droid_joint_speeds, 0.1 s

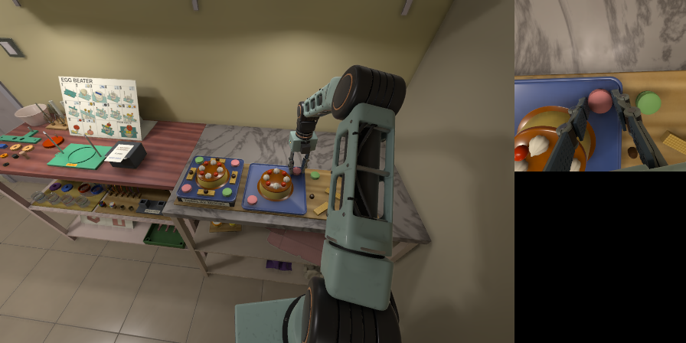R joints 20 53 15 78 -15 51 -2, 614 -112 45, -1 0 -100, 1 -100 0, 40. Torso joints 378. Base. Camera 0 127 695, 69 -7 -73, -10 -99 0

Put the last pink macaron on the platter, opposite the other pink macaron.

[0.00, 0.02, -0.01, 0.00, 0.00, -0.02, 0.00, 0.64, 0.000, 0.000, 0.000, 0.00]
